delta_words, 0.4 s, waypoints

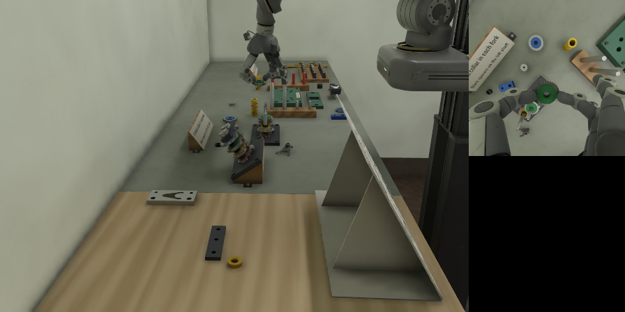R 79 376 1612, -11 98 15, 82 0 58, 37, tips 0 -31 158, 30 95 176, 0 29 160, -30 97 176. Base. Camera 552, -1 38 92, 100 3 0

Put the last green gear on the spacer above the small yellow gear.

R right 15 down 28 near 152 cw 11 close 15t500508496m500487494r500499500 B500500500
